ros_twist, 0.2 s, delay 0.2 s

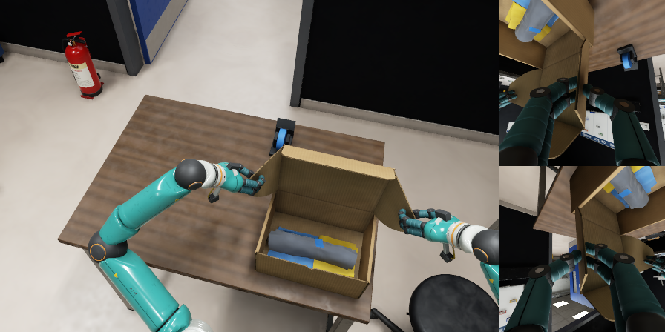R 525 -221 282, 55 54 -64, -67 74 4, 0, tips 0 -7 144, 12 8 146, -12 7 146. L 530 184 280, 55 -54 -64, 68 74 -4, 0, tips 0 8 145, 12 -8 147, -12 -7 146. Base. Camera -82 41 1184, 58 15 -80, 27 -96 1

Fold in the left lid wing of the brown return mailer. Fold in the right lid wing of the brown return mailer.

right_twist: {linear: {x: -0.020, y: 0.032, z: -0.002}, angular: {x: 0.03, y: 0.02, z: -0.23}}
right_gripper: {position: 0.000}
right_thumb: {thumb_x: 0.000, thumb_y: -0.005, thumb_z: 0.004}
right_index: {index_x: 0.000, index_y: -0.006, index_z: -0.004}
right_middle: {middle_x: 0.000, middle_y: 0.000, middle_z: 0.000}
left_twist: {linear: {x: -0.018, y: -0.035, z: -0.001}, angular: {x: -0.05, y: 0.00, z: 0.24}}
left_gripper: {position: 0.000}
left_thumb: {thumb_x: 0.000, thumb_y: 0.000, thumb_z: 0.000}
left_index: {index_x: 0.000, index_y: 0.000, index_z: 0.000}
left_middle: {middle_x: 0.000, middle_y: 0.000, middle_z: 0.000}
cmd_vel: {linear: {x: 0.000, y: 0.000}, angular: {z: 0.00}}
